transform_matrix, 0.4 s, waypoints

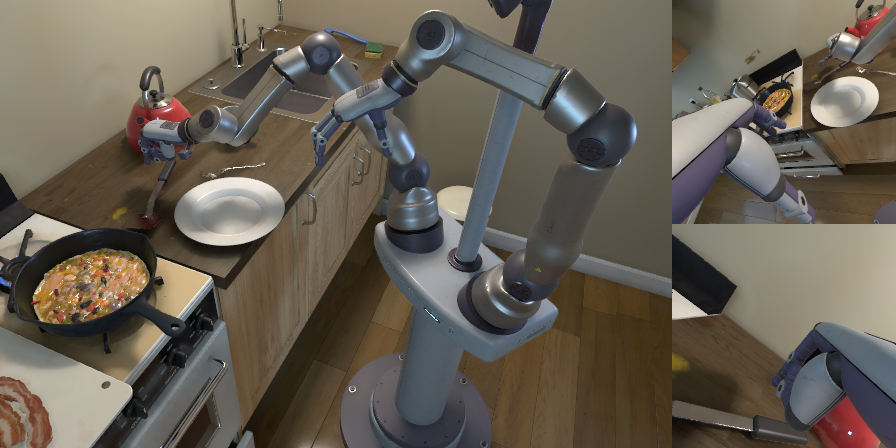R 594 -573 77, 30 -35 -89, 58 -67 46, 0, tips 24 49 88, 22 52 137, 5 36 98, -11 31 88. L 318 -40 324, 0 0 -100, -89 47 0, 106, tips 17 12 136, 28 -115 137, 5 -116 138, -18 -116 134. Camera 778 627 840, -41 -64 -65, -86 51 4
right matrix: 0.757 0.582 0.297 0.594 0.653 -0.669 -0.354 -0.573 -0.007 0.462 -0.887 0.077; gripper: 0.000; thumb: 0.024 0.049 0.088; index: 0.022 0.052 0.137; middle: 0.005 0.036 0.098; ring: -0.011 0.031 0.088
left matrix: -0.465 -0.885 0.000 0.318 -0.885 0.465 -0.002 -0.040 0.002 -0.001 -1.000 0.324; gripper: 0.106; thumb: 0.017 0.012 0.136; index: 0.028 -0.115 0.137; middle: 0.005 -0.116 0.138; ring: -0.018 -0.116 0.134

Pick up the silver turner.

right matrix: 0.707 0.628 0.326 0.584 0.707 -0.625 -0.331 -0.589 -0.004 0.465 -0.885 0.074; thumb: 0.024 0.049 0.089; middle: 0.005 0.036 0.099
left matrix: -0.465 -0.885 0.001 0.318 -0.885 0.465 -0.001 -0.040 0.000 -0.001 -1.000 0.324
